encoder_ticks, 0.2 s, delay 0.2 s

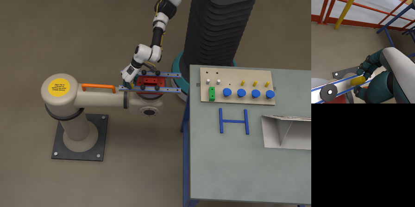R joints 20 50 56 21 -62 46, 403 -719 927, -4 4 -100, 42 -91 -5, 18, tips 15 28 124, 24 63 125, 6 60 125, -10 42 56, -22 42 52. Torso joints 441. Base. Camera 1363 -916 2524, -45 16 -88, 30 95 2
2279,2613,2683,2285,1342,2574,18,15,28,124,24,63,125,6,60,125,-10,42,56,-22,42,52,441,0,0,2048

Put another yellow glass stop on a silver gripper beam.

2203,2663,2830,2353,1293,2578,25,15,26,124,24,66,125,6,67,125,-10,41,64,-21,40,57,441,0,0,2048
